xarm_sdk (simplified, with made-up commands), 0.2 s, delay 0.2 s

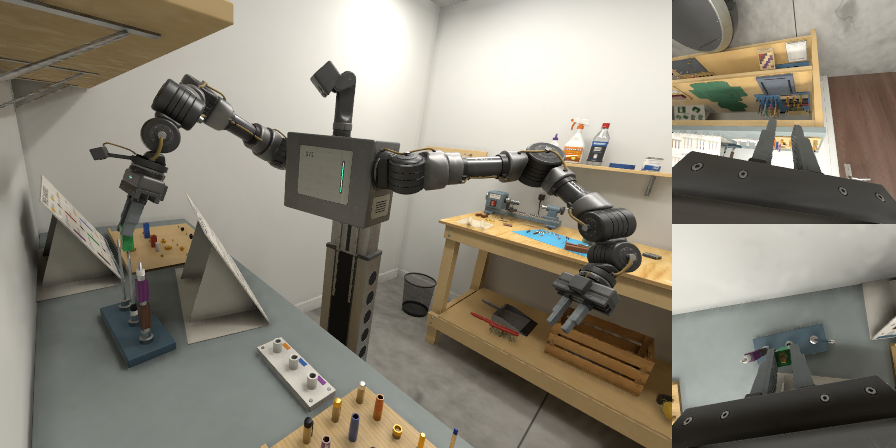R 676 -90 1114, 37 -5 -93, -12 -99 0, 18. L 94 702 975, 59 -32 -74, 54 84 7, 22. Base. Camera 917 616 1341, -79 -55 -28, -59 80 9
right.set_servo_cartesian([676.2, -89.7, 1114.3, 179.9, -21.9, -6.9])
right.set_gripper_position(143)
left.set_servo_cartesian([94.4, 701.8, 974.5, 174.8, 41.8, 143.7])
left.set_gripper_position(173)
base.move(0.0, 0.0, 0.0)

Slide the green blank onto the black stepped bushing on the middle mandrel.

right.set_servo_cartesian([675.8, -89.8, 1107.7, 180.0, -22.0, -6.9])
right.set_gripper_position(99)
left.set_servo_cartesian([94.1, 701.8, 974.8, 174.8, 41.8, 143.7])
